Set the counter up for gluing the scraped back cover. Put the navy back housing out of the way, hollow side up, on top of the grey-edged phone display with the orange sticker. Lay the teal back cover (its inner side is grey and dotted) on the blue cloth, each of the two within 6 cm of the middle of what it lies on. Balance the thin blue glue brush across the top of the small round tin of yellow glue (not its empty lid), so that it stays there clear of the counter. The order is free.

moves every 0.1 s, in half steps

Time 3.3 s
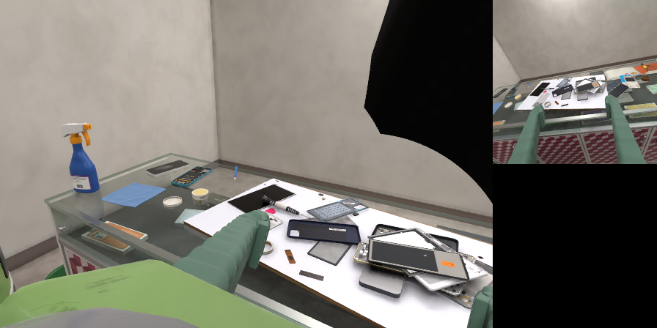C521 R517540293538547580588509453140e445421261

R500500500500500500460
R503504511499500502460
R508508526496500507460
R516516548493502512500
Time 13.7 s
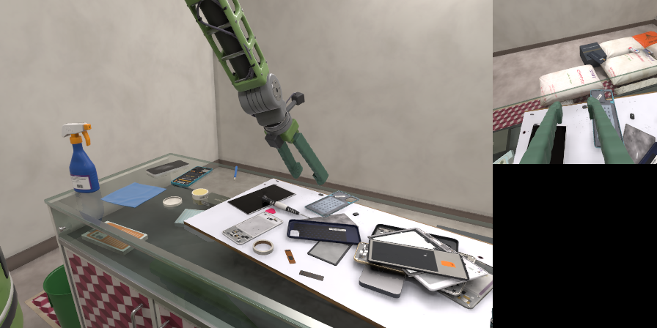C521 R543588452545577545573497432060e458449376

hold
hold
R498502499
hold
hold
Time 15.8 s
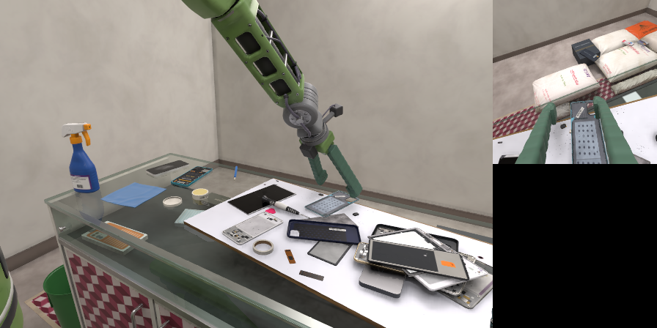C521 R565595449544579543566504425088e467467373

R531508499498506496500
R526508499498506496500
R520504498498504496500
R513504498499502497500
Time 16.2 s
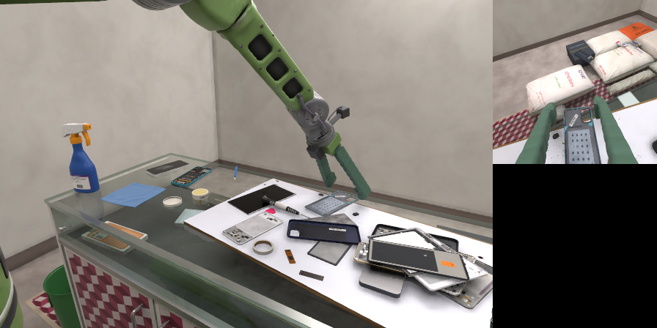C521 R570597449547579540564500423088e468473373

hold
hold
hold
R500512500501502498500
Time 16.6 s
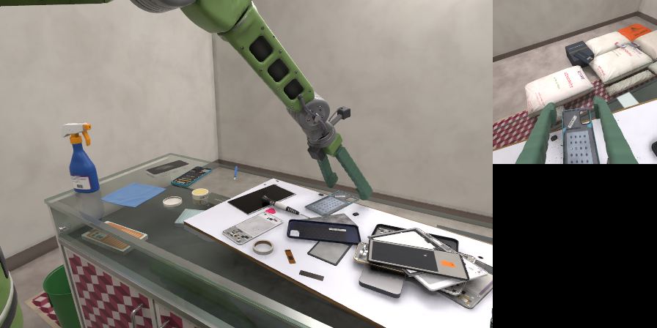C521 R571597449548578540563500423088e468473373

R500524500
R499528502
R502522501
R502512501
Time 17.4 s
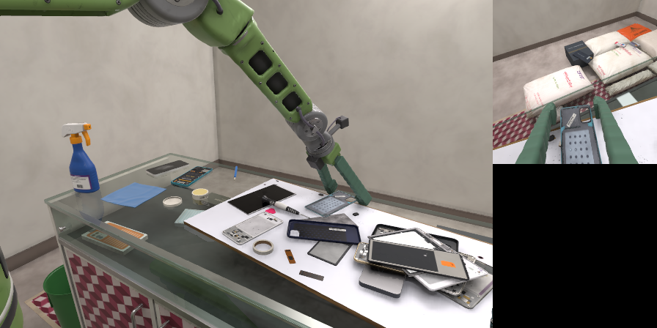C521 R571603449549578540563500422088e468479374

hold
hold
hold
hold
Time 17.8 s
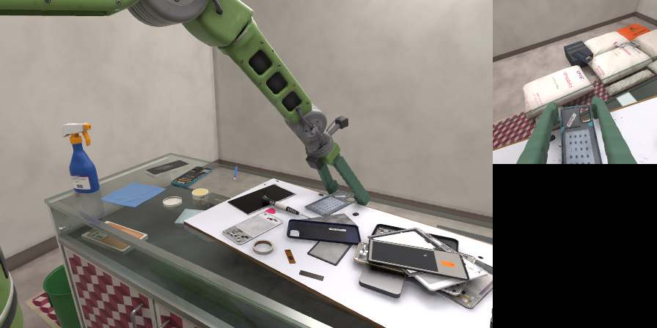C521 R571603449550577539562500422076e468478374

hold
hold
hold
hold
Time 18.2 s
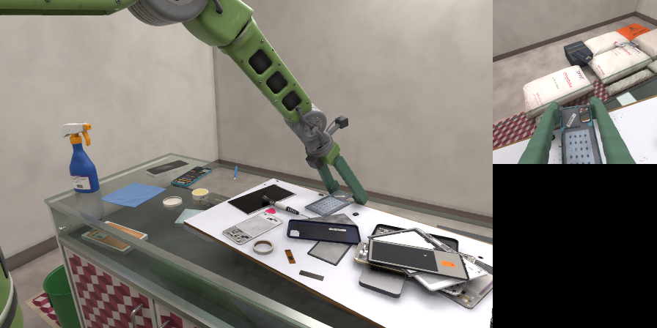C521 R571603449550578539562500422071e468478374

hold
hold
hold
R500482500
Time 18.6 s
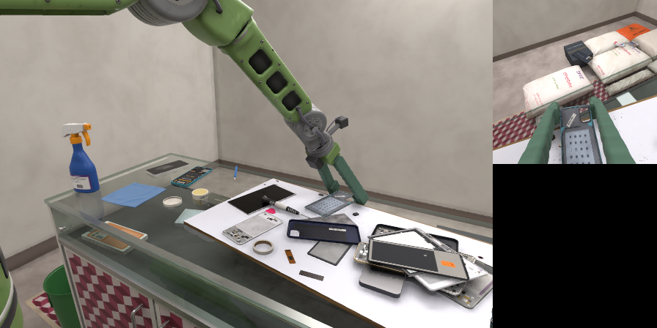C521 R571603449550578539562500422071e468478374

R497462501500498500500
R482442503499496502500
R462436506497492505500
R436454511496484507500
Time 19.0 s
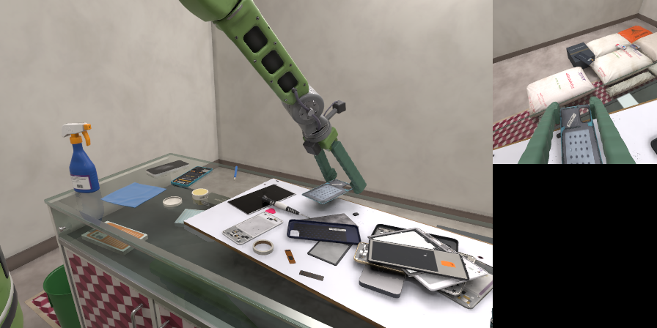C521 R567592450548578540565500424071e466466374

R417480516496478511500
R410494520497478512500
R408498519500478512500
R407500518501476510500
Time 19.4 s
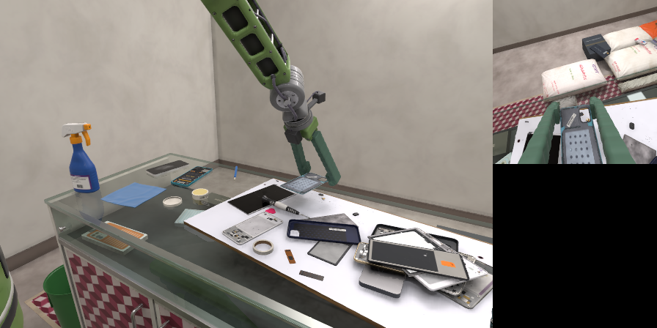C521 R548589454536582545576503435071e462455374

R408500519502476508500
R408500519505478507500
R407500518506478506500
R406498519506478501500
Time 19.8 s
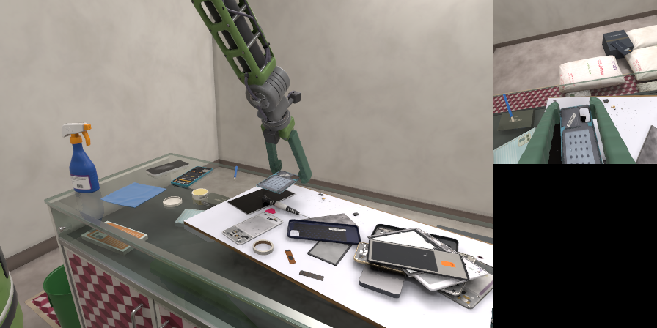C521 R528588458524581553585508448071e458448375

R403500520506478501500
R400500521507480500500
R396500520505480499500
R393500521505480496500
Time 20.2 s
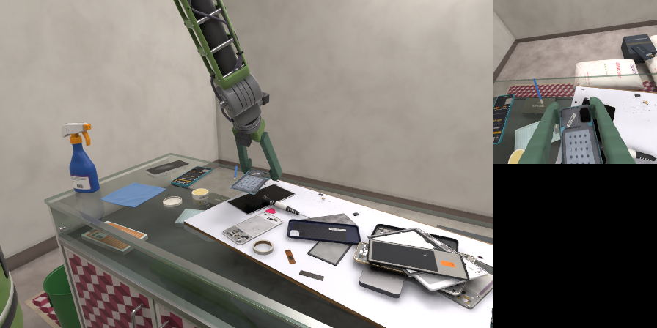C521 R506588463517578560592509462071e453442379

R393500521505480496500
R395500522503480495500
R393502521502480497500
R392504523502482497500
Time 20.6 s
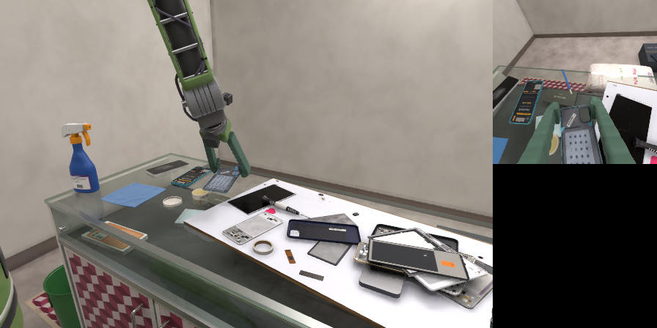C521 R482588468511576564597505476071e444438384

R392504523503482495500
R393504521502482497500
R393504521501484498500
R393504521503484499500
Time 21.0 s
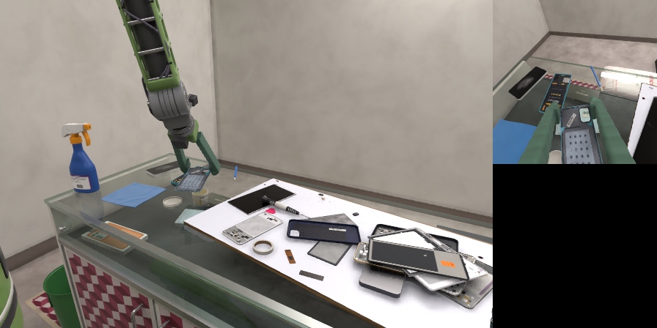C521 R458589473506575566599502488071e434436391

R393504521503482499500
R393504521502482501500
R393504521502482501500
R392504523504482500500
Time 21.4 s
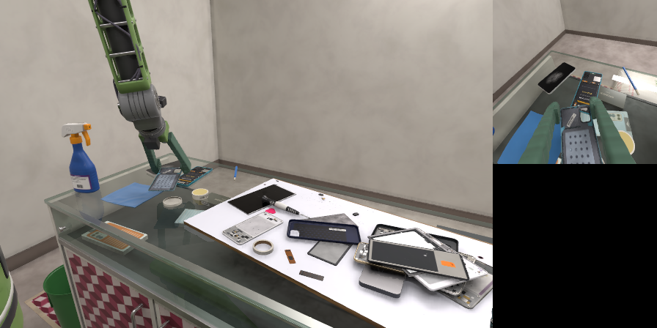C521 R434590478498574567600501501071e423436397

R392506523505482499500
R393508521505482499500
R399514518505482499500
R426534515503486499500
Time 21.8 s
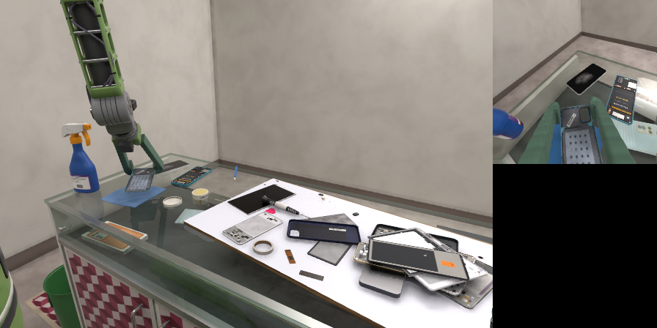C521 R410592483491572569599499514071e411439404

R456554509499492502500
R480550502
R496534500
R501516498497500501500
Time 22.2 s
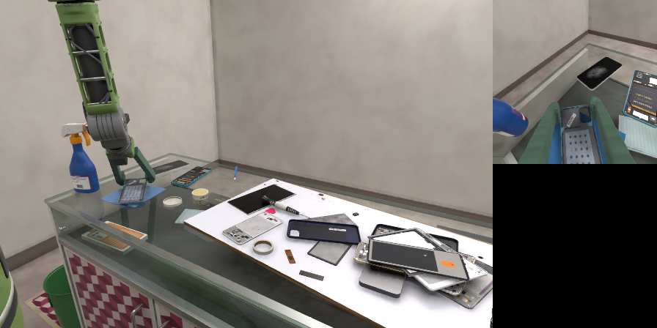C521 R404602484488572568598500518071e409448409

hold
R500500500
hold
R500500500500500500517
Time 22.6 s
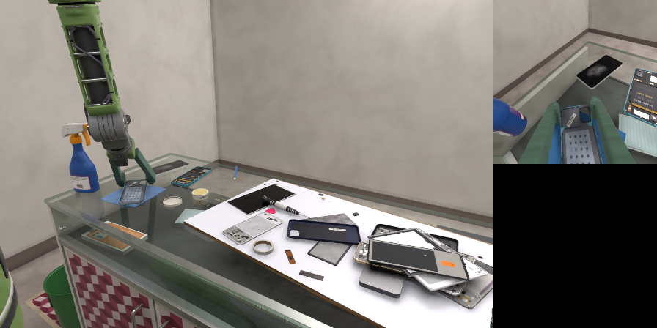C521 R404603485488573567598500518071e409448409

hold
hold
hold
hold
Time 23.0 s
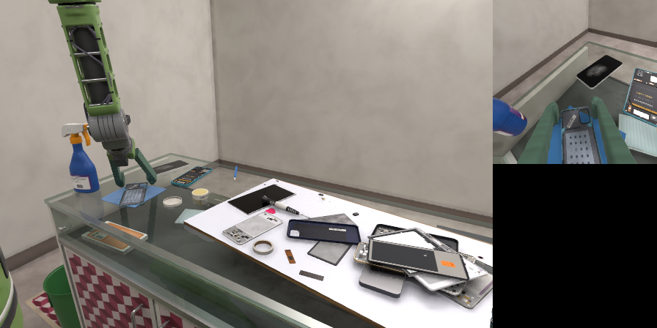C521 R404602484488573568598500518081e409448409

hold
hold
hold
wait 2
R503466502503500499460
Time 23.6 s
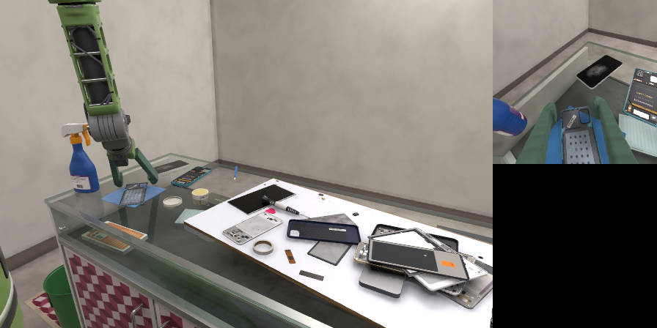C521 R404602484488573568598500518088e409448409

R516434505504502500460
R548446514502506508460
R581476524498508515500
R601496529497506517500
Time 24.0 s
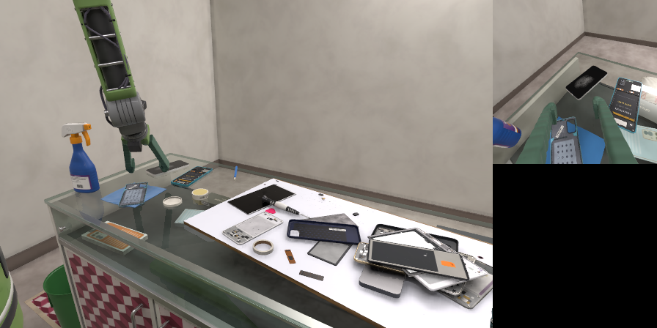C521 R417592489485571569599507513083e415441403

R604502528497506512460
R604504528497508510460
R603506530496506507460
R603504530495506501460
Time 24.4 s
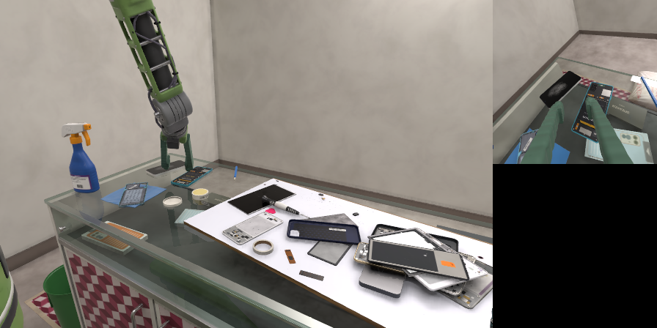C521 R441593495483572567599515509048e430448400

R601504529495506497467
R601506529494506494500
R606506529493506492500
R606504529494508490500
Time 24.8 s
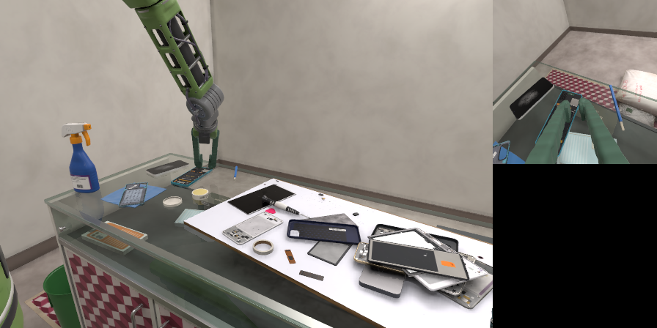C521 R464594501489576564599511505020e438455398

R603504530494508487500
R597504528495508485500
R587506525497510485500
R561510519497508489500
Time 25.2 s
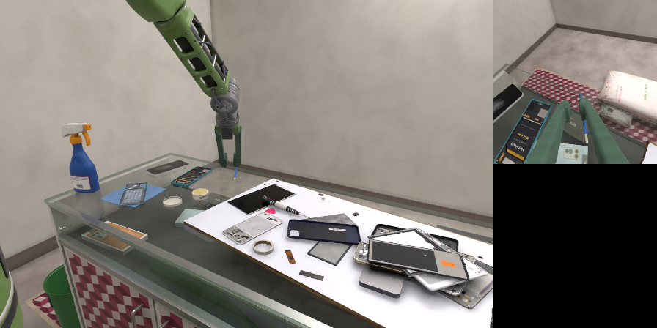C521 R484596506499579561600502499020e442464398

R532514512500506493500
R513510505
hold
R499500502
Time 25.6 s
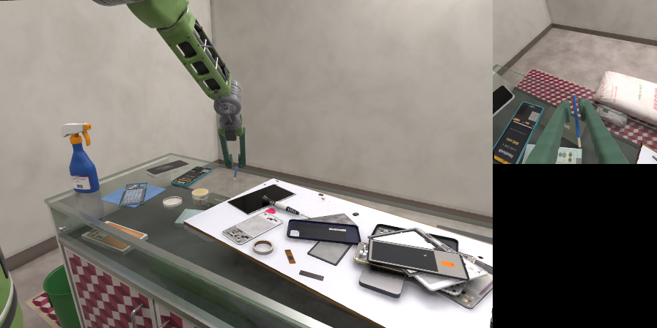C521 R487597507502579561600500497020e443468398

R499502502
R499504502
R500512504
R499522509
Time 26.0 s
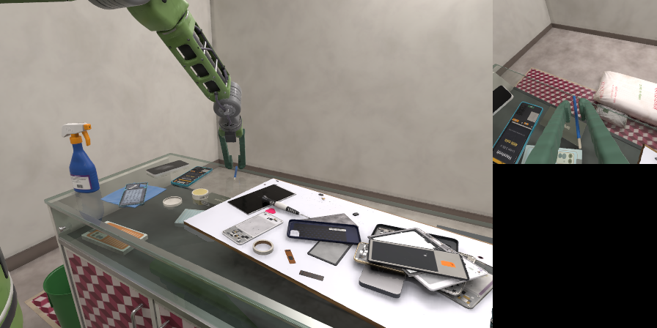C521 R487599508502579561600500497020e443469398

R500526507
R499522502
R500512500500500500500
hold
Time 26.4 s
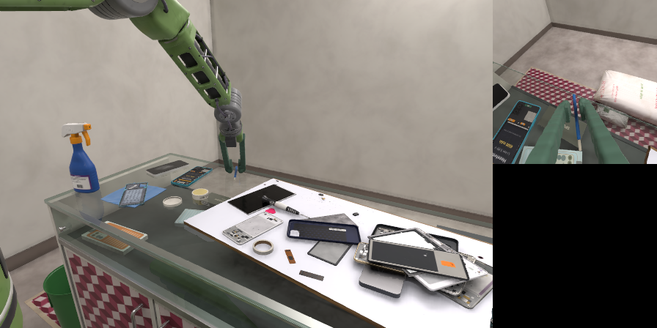C521 R487603508502579561600500497020e443473399

hold
R499504502500500500490
R499504502500500500490
R499504502500500500490
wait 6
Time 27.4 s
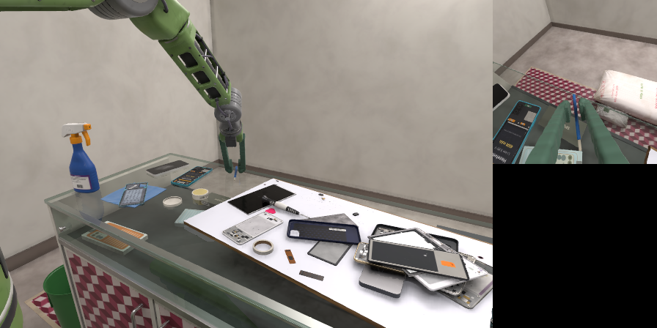C521 R487603508502579561600500497018e443473399

R500504500500500500490
R499504502
hold
R499504502500500500497
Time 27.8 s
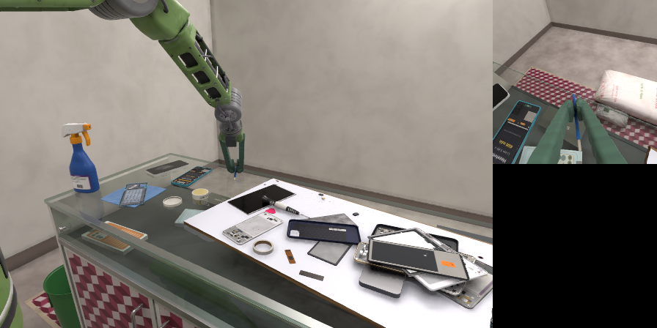C521 R487603508502579561600500497005e443474399

hold
hold
hold
R500500500
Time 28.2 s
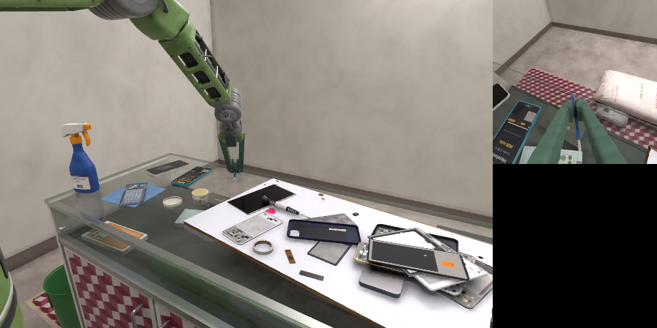C521 R487602508502579561600500497003e443473399

R502498501500502500500
R505504507500508500504
R508504514500514500497
R511504518500520500500
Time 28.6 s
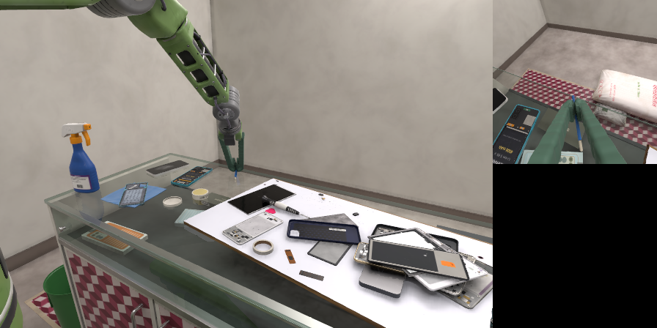C521 R488602509505580560600500491003e442473400

R514502520501522498500
R513496517503522499497
R511498513503518499500
R507502508501510498500
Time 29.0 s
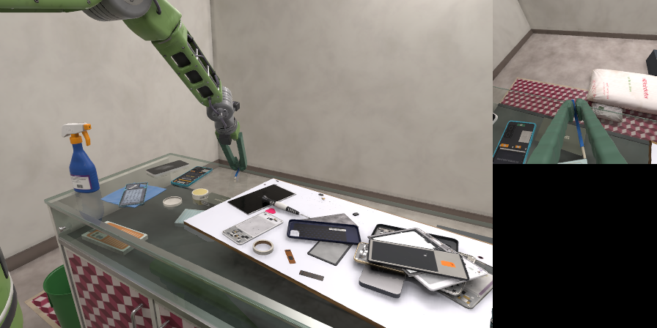C521 R490602513515579560597500476002e439474402

R503506502
hold
hold
hold
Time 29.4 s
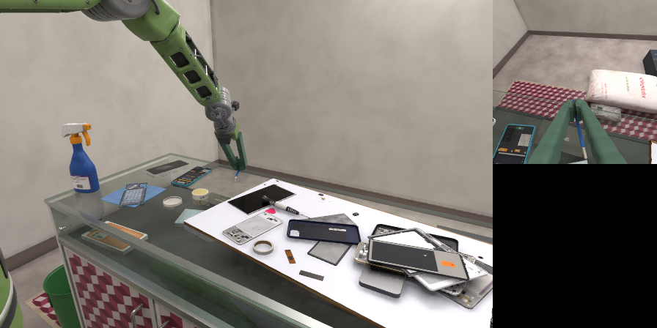C521 R491602513516579560597500475000e438474402

hold
R500508500500500500514
hold
hold
hold
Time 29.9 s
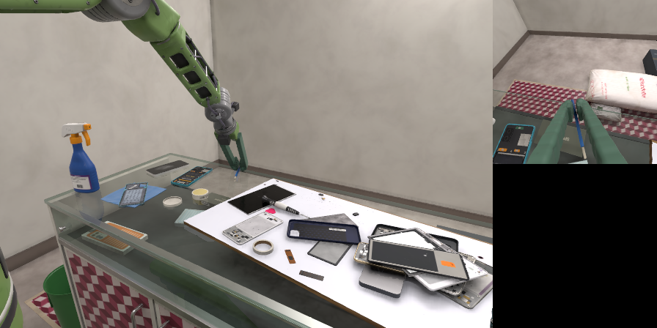C521 R491603513516579560597500474011e438474402

hold
hold
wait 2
R498496499500498500500
R497492494500494500500
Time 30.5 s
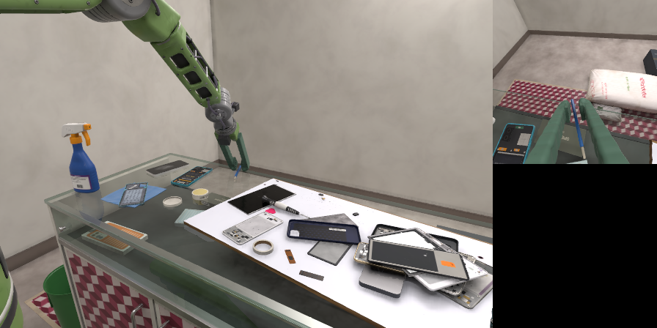C521 R490602513515579560597500475020e438474402

R496494486500488500500
R494500483499486502500
R494506487499488502500
R497508494500492500500
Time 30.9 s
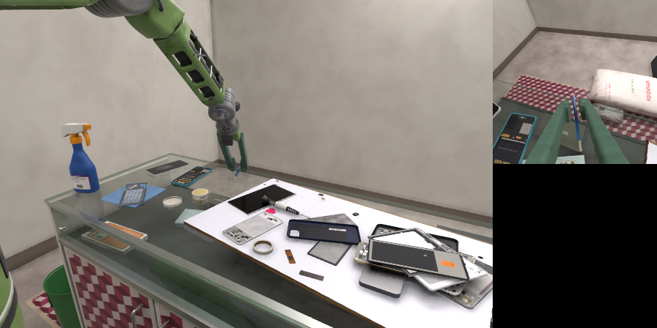C521 R489602510510579560599500484020e441473401

R499506497
hold
hold
R501504498498500499490
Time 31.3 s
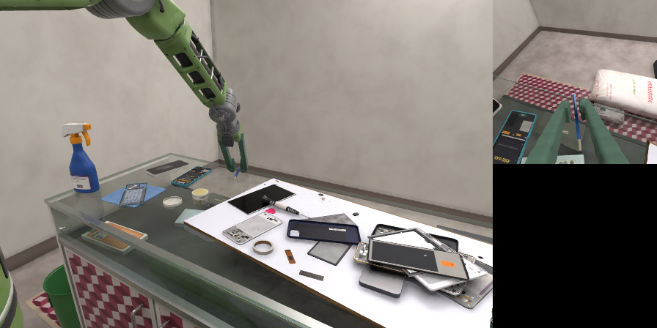C521 R489603510509579561599500485020e441473400

R501504498498500499490
R501504498500500500490
hold
hold
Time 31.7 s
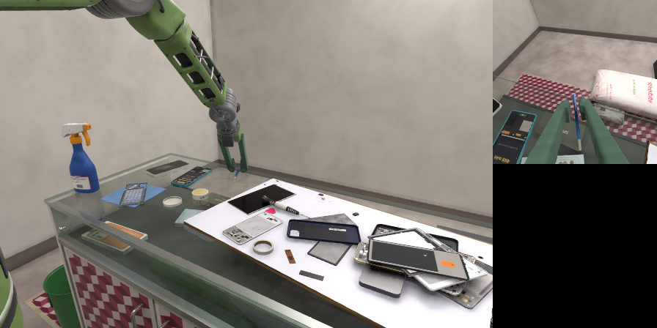C521 R489603510509579561599500485019e441473400

R500504500498500499488
R500504500
hold
hold
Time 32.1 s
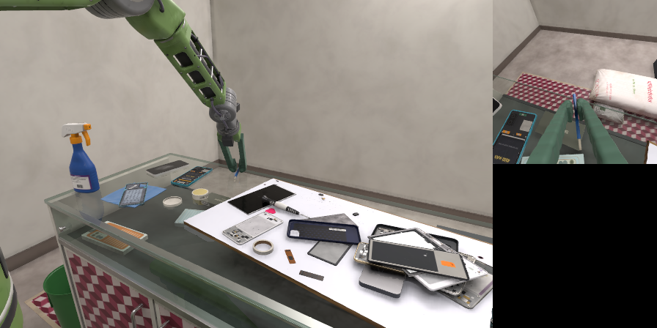C521 R489603510509579560599500486008e441473400

hold
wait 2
R503502499
R502500501500502500500
R506498506500506500500
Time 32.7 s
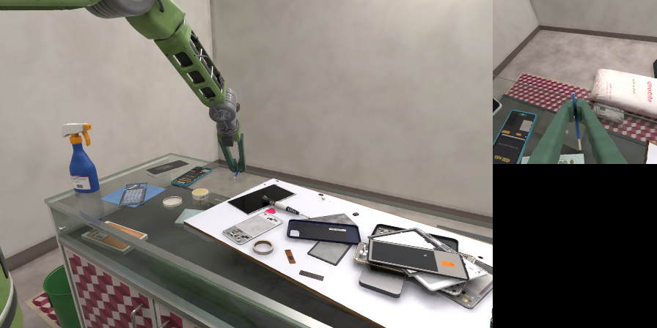C521 R489603510509579560599500485004e441473400

R509498512500510500500
R510500515503512499500
R508500514503512499500
R505500507501508498500
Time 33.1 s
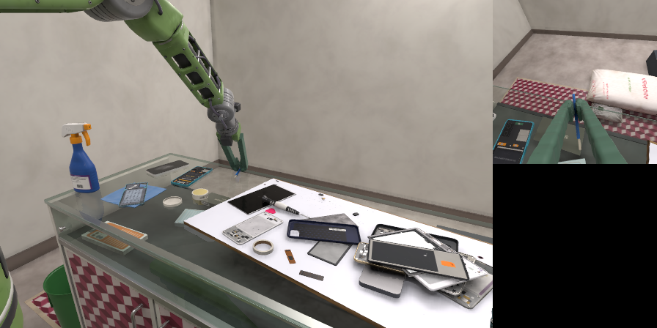C521 R491602512514579560597500477004e439474402

R501502503
hold
hold
R500500500499500502514
